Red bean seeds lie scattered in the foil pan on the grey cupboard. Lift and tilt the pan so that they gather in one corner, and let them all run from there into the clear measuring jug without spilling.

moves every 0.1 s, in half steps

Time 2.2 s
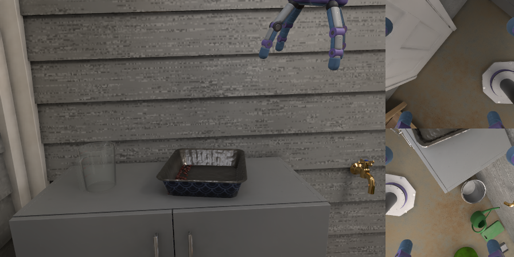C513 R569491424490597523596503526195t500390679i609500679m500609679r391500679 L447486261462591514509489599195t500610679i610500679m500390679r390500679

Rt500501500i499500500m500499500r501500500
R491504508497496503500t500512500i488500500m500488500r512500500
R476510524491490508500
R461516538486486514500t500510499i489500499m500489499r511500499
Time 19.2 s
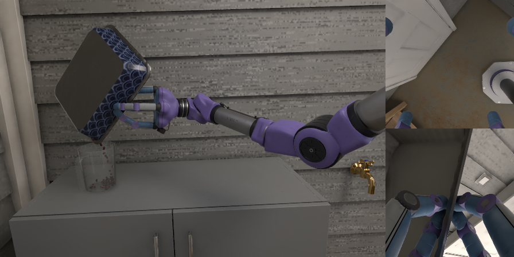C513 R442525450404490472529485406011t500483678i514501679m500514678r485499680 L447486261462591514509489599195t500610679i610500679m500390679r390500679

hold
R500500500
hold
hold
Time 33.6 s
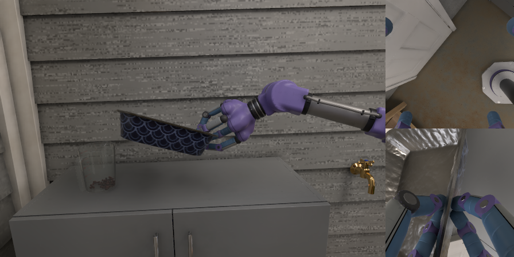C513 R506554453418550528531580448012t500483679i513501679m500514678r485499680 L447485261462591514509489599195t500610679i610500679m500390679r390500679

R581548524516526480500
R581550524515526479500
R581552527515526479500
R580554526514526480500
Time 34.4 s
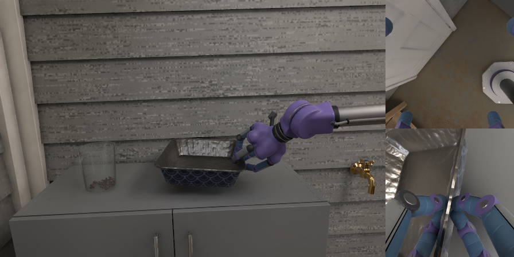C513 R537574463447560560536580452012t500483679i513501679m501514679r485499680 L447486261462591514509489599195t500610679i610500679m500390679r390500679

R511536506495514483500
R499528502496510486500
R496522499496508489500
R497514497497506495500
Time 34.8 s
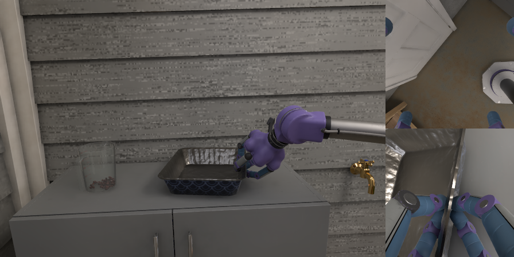C513 R540582464460567562540574446011t500483678i513501679m500514678r485499680 L447486261462591514509489599195t500610679i610500679m500390679r390500679

Rr502501499
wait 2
Ri499499499
Ri499500500r501500500
Rt500499500i501500500m500501500r499500500
R500498500t500497500i503500500m500503500r497500500
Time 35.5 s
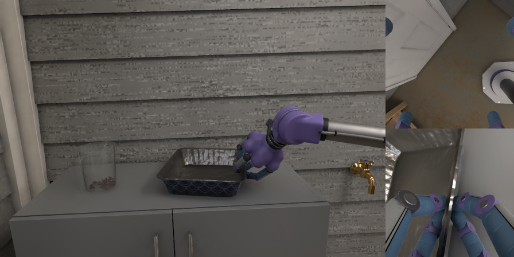C513 R539583464462568562540573445012t500483678i513501679m500514679r485499680 L447486261462591514509489599195t500610679i610500679m500390679r390500679

Rt500495500i505500500m500505500r495500500
Rt500488500i516500500m500514500r486501500
Rt500477500i526499500m500525500r476501499
Rt500479500i530499500m500530501r471501500
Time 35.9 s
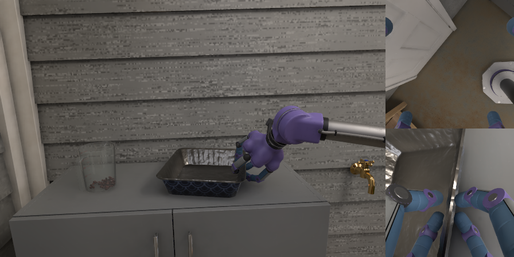C513 R539583464461568562540573445038t500469679i527501679m500527678r472499679 L447486261462591514509489599195t500610679i610500679m500390679r390500679

Rt500481500i523499500
hold
Ri505500500r495500500
Rm500503500
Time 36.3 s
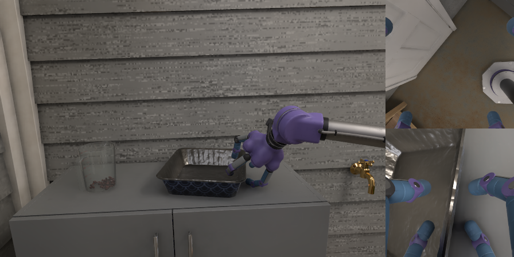C513 R539583464461568562540573445078t500450679i550500679m500548679r450500679 L447486261462591514509489599195t500610679i610500679m500390679r390500679

Rm500503500
hold
R500500500m500504500
R503490500
R508480499
R514468499m500501500
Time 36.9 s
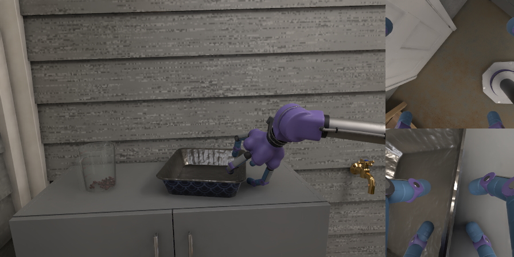C513 R540581464461568562540573445081t500450679i550500679m500551679r450500679 L447486261462591514509489599195t500610679i610500679m500390679r390500679

R517460498m500499500
R511450499
R506444499
R500438500
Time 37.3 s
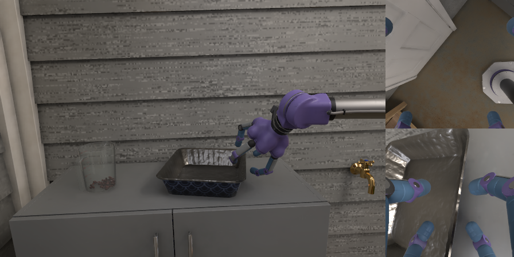C513 R542571464461568563539574445081t500450679i550500679m500550679r450500679 L447486261462591514509489599195t500610679i610500679m500390679r390500679

R494432501
R487432500
R486438501
R487446503
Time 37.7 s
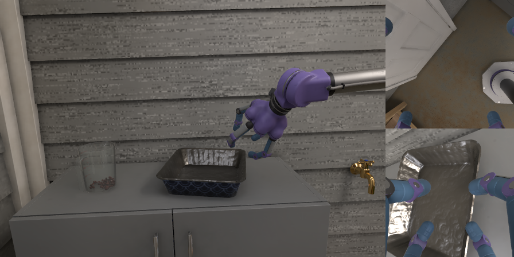C513 R540557464461568562540573445081t500450679i550500679m500550679r450500679 L447486261462591514509489599195t500610679i610500679m500390679r390500679

R490456502
R493470502
R496486502501500498500
hold
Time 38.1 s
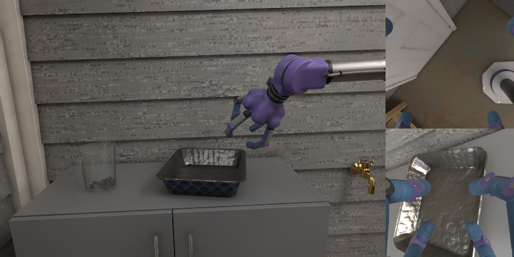C513 R539550464462568562540573445081t500450679i550500679m500550679r450500679 L447486261462591514509489599195t500610679i610500679m500390679r390500679

R500502500500500500500
hold
hold
hold
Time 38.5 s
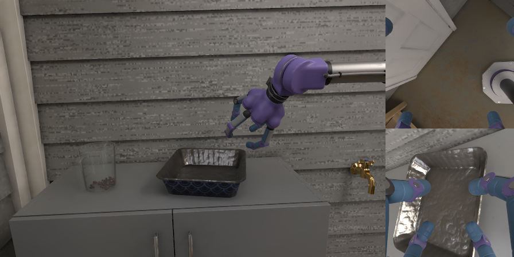C513 R539550464462568562540573445081t500450679i550500679m500550679r450500679 L447486261462591514509489599195t500610679i610500679m500390679r390500679

hold
hold
hold
hold
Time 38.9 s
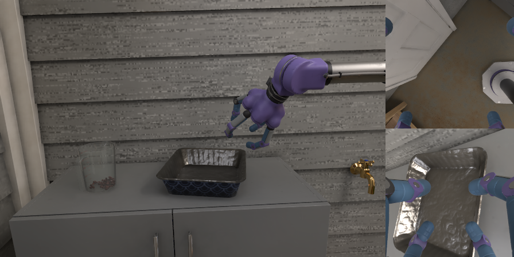C513 R539550464462568562540573445081t500450679i550500679m500550679r450500679 L447486261462591514509489599195t500610679i610500679m500390679r390500679

hold
hold
hold
hold
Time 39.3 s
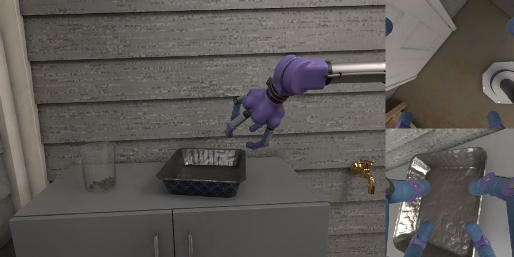C513 R539550464462568562540573445081t500450679i550500679m500550679r450500679 L447486261462591514509489599195t500610679i610500679m500390679r390500679

done
